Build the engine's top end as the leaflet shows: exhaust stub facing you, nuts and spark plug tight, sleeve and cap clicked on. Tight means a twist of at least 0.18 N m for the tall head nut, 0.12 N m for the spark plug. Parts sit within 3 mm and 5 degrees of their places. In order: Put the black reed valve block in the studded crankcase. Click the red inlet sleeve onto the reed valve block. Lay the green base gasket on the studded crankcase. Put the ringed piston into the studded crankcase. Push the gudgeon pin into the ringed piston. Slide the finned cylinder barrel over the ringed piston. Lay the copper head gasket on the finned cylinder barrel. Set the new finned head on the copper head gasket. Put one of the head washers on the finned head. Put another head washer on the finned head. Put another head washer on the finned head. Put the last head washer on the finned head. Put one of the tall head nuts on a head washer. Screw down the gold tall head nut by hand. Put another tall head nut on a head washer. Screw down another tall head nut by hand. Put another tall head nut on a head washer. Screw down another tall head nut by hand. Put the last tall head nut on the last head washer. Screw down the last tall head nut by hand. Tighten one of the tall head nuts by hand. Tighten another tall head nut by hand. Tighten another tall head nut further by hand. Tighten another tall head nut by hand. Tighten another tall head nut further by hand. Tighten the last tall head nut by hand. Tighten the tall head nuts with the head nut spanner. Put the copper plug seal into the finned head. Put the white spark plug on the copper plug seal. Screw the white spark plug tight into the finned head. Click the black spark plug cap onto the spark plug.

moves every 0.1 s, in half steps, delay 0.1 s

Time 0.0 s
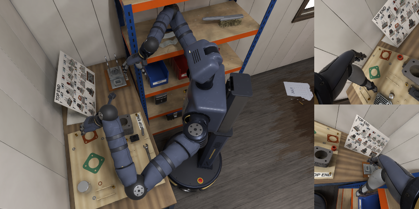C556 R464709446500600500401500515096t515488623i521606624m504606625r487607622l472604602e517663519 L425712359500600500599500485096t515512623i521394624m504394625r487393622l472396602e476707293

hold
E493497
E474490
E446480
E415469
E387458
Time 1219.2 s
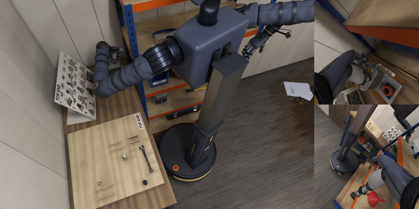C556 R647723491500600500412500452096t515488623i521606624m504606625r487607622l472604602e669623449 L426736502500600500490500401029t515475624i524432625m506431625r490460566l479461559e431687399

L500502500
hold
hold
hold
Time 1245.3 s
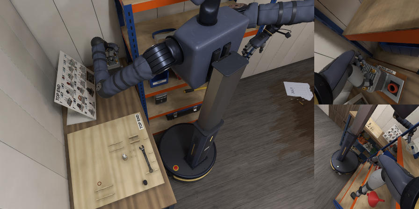C556 R647723491500600500412500452096t515488623i521606624m504606625r487607622l472604602e669623449 L425730501499600501467501406017t517476607i517432608m507457575r490460566l479461560e434690403

Lt500494498i501507498m500500498r500500498l500500498
Lt500498500i500501500m500500499r500500501l500500499
Li499498500r500500501l500500501
L500508500498502500500t500500501i499496501r500500501l500500501
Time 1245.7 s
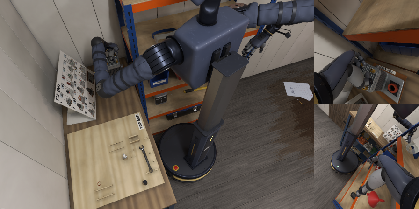C556 R647723491500600500412500452096t515488623i521606624m504606625r487607622l472604602e669623449 L425730501499600501467501406012t517474606i518435607m507457573r490460566l479461559e434690403

L500518502498504500500
L500526502498504499500
L500528502498504499500
L500528502
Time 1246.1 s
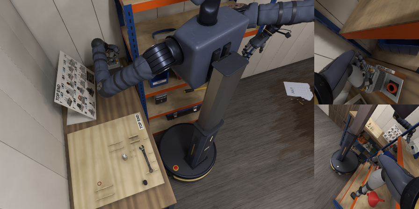C556 R647723491500600500412500452096t515488623i521606624m504606625r487607622l472604602e669623449 L425734502500600500465500406014t517473607i517432608m507457574r490460566l479461560e434691404

L500528500
L500526500
L500524500
L500516500
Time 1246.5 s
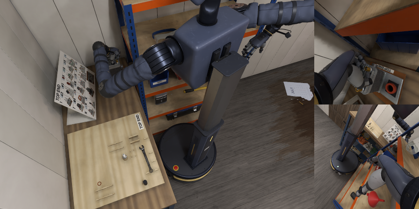C556 R647723491500600500412500452096t515488623i521606624m504606625r487607622l472604602e669623449 L425740502500600499464499407014t517473607i517432608m507457574r490460566l479461560e436693405

hold
hold
L500500500
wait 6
Lt500498500i500502500
Lt501495500i501505500
hold
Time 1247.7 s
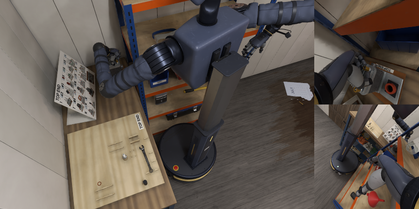C556 R647723491500600500412500452096t515488623i521606624m504606625r487607622l472604602e669623449 L425741502500600499464499407013t517473607i517433608m507457574r490460566l479461560e436693405

Li500505500
Li500505500
Lt500499500i501505500
Lt500498500i501505500
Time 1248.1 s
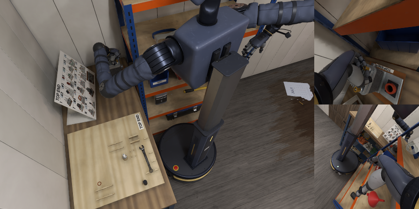C556 R647723491500600500412500452096t515488623i521606624m504606625r487607622l472604602e669623449 L425741502500600499464499407005t518468607i518439608m507457574r490460566l479461560e436693405

Lt500497500i501505500
Lt500500499i500501499
Lt500498498i500503498m500500499r500500499l500500499
Lt501494496i501506496m500500497r500500497l501500497
Lt501493497i501507496
L500500498m500500497r500500497l501499497
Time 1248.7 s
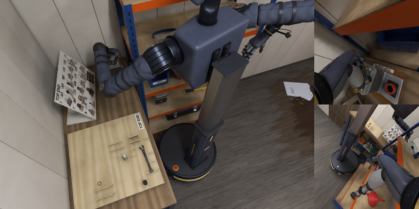C556 R647723491500600500412500452096t515488623i521606624m504606625r487607622l472604602e669623449 L425741502500600499464499407002t518467606i518442608m507457572r490460565l479461558e436693405

Lt501493497i502509496m500500497r500500497
Lm500500497r500500497l500500498
Lm500500497r500500497l500500498
hold
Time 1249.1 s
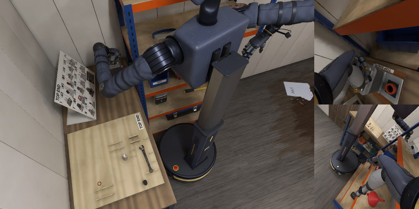C556 R647723491500600500412500452096t515488623i521606624m504606625r487607622l472604602e669623449 L425741502500600500464500407002t518466606i519443608m507457568r490460561l479460555e436693405

Lt500493497m500500497r500499497l500499498
hold
L500500498500502500500t500492496i501509495m500499498r500499498l500499498
L500500498500510500500t501487494i502513492r500499499l500499499
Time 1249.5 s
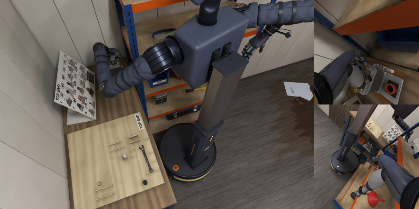C556 R647723491500600500412500452096t515488623i521606624m504606625r487607622l472604602e669623449 L425741502500600500464500407002t518466606i519443608m507457565r490459558l479460553e436693405

L501500498500522500500t501484491i502516489m500499499l500499499
L500500500500530500500t502484491m500499499r499499499
L500500500500534500500t502483491i504518489r499499499
L502500500500524500500
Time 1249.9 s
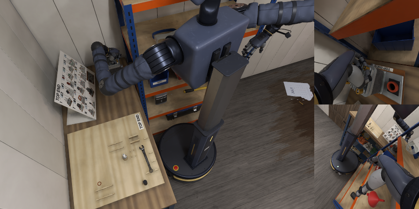C556 R647723491500600500412500452096t515488623i521606624m504606625r487607622l472604602e669623449 L425741502500600500449500414002t519466606i519442608m507455563r490458557l478458551e436692408

Li503518488r500499499
L500500498500502500500
hold
hold
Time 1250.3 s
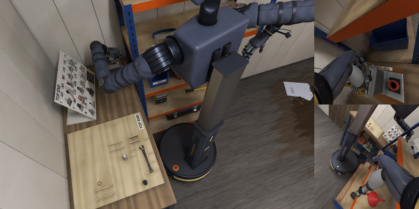C556 R647723491500600500412500452096t515488623i521606624m504606625r487607622l472604602e669623449 L425741502500600500442500418002t519466607i519443609m507455563r490457556l478458551e435692411

hold
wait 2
L501502498500514500500
L502502500500528500500
L502502500500534500500
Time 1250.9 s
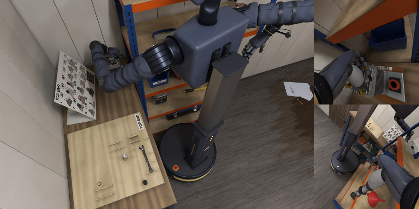C556 R647723491500600500412500452096t515488623i521606624m504606625r487607622l472604602e669623449 L425741502500600500437500422002t519466607i519443609m507455563r490457556l478458551e435691411

L502502500500532500500
L501502498498520500500
hold
hold
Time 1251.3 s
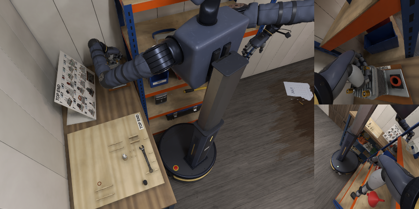C556 R647723491500600500412500452096t515488623i521606624m504606625r487607622l472604602e669623449 L425741502500600500424500435002t520466607i519443609m507455563r490457556l478458551e435690417

hold
hold
Lt499483490
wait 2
L500502498500514500500
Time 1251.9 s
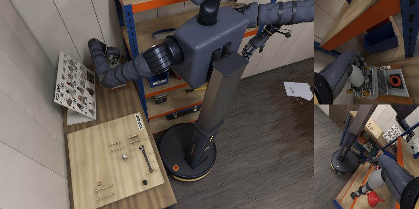C556 R647723491500600500412500452096t515488623i521606624m504606625r487607622l472604602e669623449 L425741502500600500424499435002t519466607i519443609m507455563r490457556l478458551e435689417

L501502498500528500500
L501502498500534500500
L500502498500532500500
L500502498500520500500
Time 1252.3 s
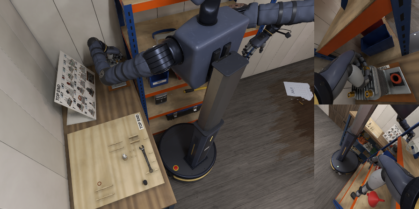C556 R647723491500600500412500452096t515488623i521606624m504606625r487607622l472604602e669623449 L426741502500600500415500447002t519466607i519442609m507455563r490457556l478458551e435688422

hold
hold
L500502498
hold
hold
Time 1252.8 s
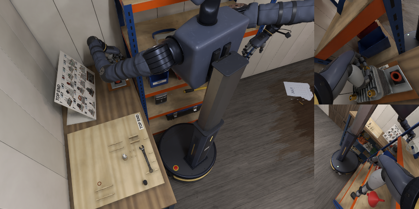C556 R647723491500600500412500452096t515488623i521606624m504606625r487607622l472604602e669623449 L426741502500600500411500454003t520466607i519442609m507455563r490457556l478458551e435687425

L500500500500500500500
Lt498483490i504518486
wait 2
Lt498490495i502512493
Lt500498499i501502499
Lt500501500i500499500
Lt500503500i500497500
Lt500504500i500496500
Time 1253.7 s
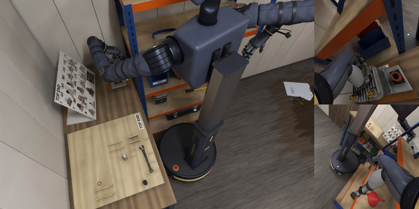C556 R647723491500600500412500452096t515488623i521606624m504606625r487607622l472604602e669623449 L426741502500600500411500454003t520467607i518442609m507455563r490457556l478458551e435687424

Lt499506499i499492499m500501502r500501501l500501501
Lt498505500i499492499m500501505r500501502l500500503
Lt498503500i499495499m500502507r500502506l500501503
Lm500501507r500501504l501503504
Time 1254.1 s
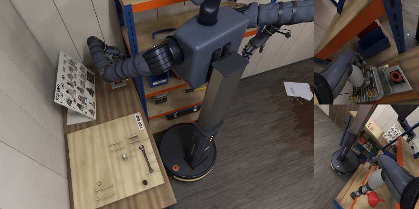C556 R647723491500600500412500452096t515488623i521606624m504606625r487607622l472604602e669623449 L426741502500600500411500455013t519473606i517434608m507456566r490458557l478459552e435687425

Lt499500500m500500505l501502505
Lm500499503r500502503
Lr500502503l500499503
Lm500500501r500501503l500500502
